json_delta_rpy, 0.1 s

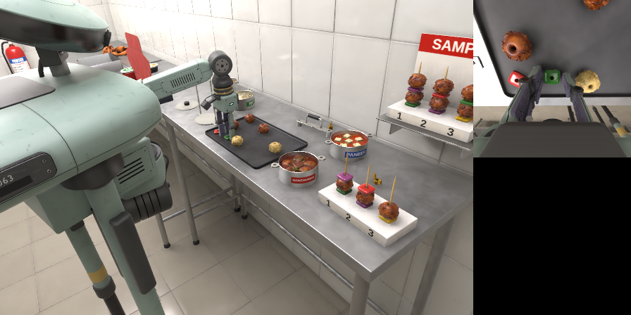R 674 142 27, 0 0 -100, -30 -95 0, 38. Base. Camera -48 -569 536, 62 59 -52, 64 -76 -10

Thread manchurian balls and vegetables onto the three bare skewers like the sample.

{"arm": {"position": {"x": 0.0, "y": -0.1, "z": -1.0}}}
